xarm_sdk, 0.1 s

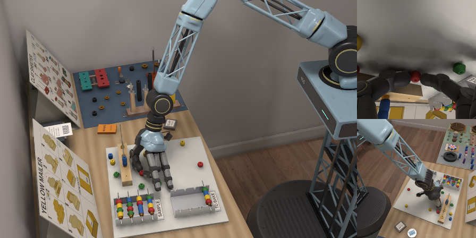R 787 69 20, 28 32 -90, -52 84 13, 15, tips 0 -22 157, 30 120 161, 0 16 159, -30 123 159. Camera 841 1237 1228, -12 -76 -63, -99 16 0
arm.set_servo_cartesian([787.1, 69.1, 19.7, 171.7, 23.9, -151.4])
arm.set_gripper_position(82)
arm.move_thumb(0.0, -22.0, 157.5)
arm.move_index(30.3, 119.9, 161.3)
arm.move_middle(0.0, 16.0, 159.3)
arm.move_ring(-30.3, 122.8, 158.5)

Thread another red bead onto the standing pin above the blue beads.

arm.set_servo_cartesian([787.2, 69.1, 24.5, 171.7, 23.9, -151.4])
arm.set_gripper_position(0)
arm.move_thumb(0.0, -18.0, 156.5)
arm.move_index(30.3, 111.9, 167.3)
arm.move_middle(0.0, 11.0, 158.3)
arm.move_ring(-30.3, 114.8, 164.5)
